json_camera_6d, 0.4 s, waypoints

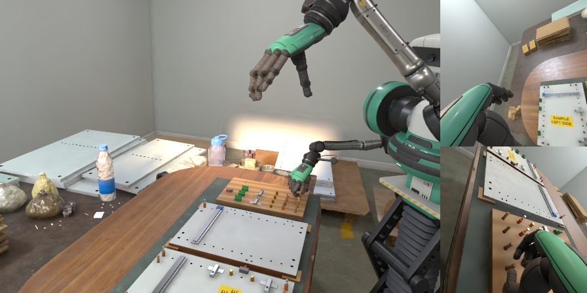R 339 211 1412, -2 94 33, -77 19 -60, 8, tips 18 30 106, 18 64 108, 7 44 74, -10 40 66, -21 39 59. L 125 -110 674, -2 94 33, 97 -6 23, 96, tips 15 12 123, 21 -106 124, 4 -106 125, -13 -107 122, -28 -104 102. Base. Camera 884, 2 -94 -33
{"right": {"position": [0.339, 0.211, 1.412], "rotation": [0.635, 0.272, -0.724, -0.772, 0.194, -0.605], "gripper": 0.008, "thumb": [0.018, 0.030, 0.106], "index": [0.018, 0.064, 0.108], "middle": [0.007, 0.044, 0.074], "ring": [-0.010, 0.040, 0.066], "little": [-0.021, 0.039, 0.059]}, "left": {"position": [0.125, -0.110, 0.674], "rotation": [-0.242, -0.328, 0.913, 0.970, -0.063, 0.234], "gripper": 0.096, "thumb": [0.015, 0.012, 0.123], "index": [0.021, -0.106, 0.124], "middle": [0.004, -0.106, 0.125], "ring": [-0.013, -0.107, 0.122], "little": [-0.028, -0.104, 0.102]}, "base": [0.000, 0.000, 0.000]}

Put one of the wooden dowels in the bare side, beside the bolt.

{"right": {"position": [0.339, 0.213, 1.414], "rotation": [0.634, 0.268, -0.725, -0.773, 0.192, -0.605], "gripper": 0.007, "thumb": [0.018, 0.032, 0.106], "index": [0.018, 0.061, 0.108], "middle": [0.007, 0.044, 0.074], "ring": [-0.010, 0.040, 0.065], "little": [-0.021, 0.039, 0.059]}, "left": {"position": [0.125, -0.111, 0.674], "rotation": [-0.242, -0.328, 0.913, 0.970, -0.063, 0.234], "gripper": 0.096, "thumb": [0.015, 0.012, 0.123], "index": [0.021, -0.106, 0.124], "middle": [0.004, -0.106, 0.125], "ring": [-0.013, -0.107, 0.122], "little": [-0.028, -0.104, 0.102]}, "base": [0.000, 0.000, 0.000]}
